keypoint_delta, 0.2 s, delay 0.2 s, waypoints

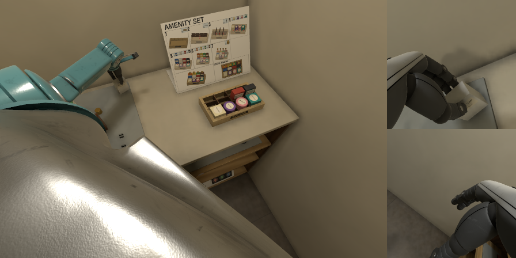R 312 738 -195, 0 100 0, 93 0 36, 96, tips 15 -12 123, 21 106 124, 4 106 125. L -351 545 608, -1 100 0, 71 1 -70, 21, tips 16 -27 124, 24 -64 126, 6 -64 125. Base. Head 40 58. Camera 1469, 0 85 53, 100 0 0

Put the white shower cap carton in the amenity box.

R500500501501500498501500500t500500500 L503487499492500510512500490t502483495i498510497m500507497 B500500500 E499500
